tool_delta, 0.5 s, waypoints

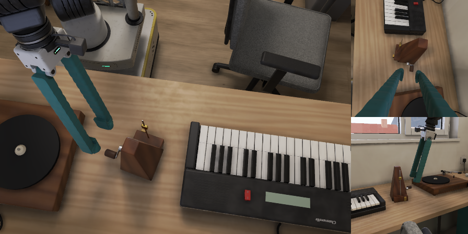R -212 691 204, 10 95 -29, -33 -24 -91, 50. Camera 827, 0 94 34, 100 0 0

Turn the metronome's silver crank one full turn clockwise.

R502499505500501500480
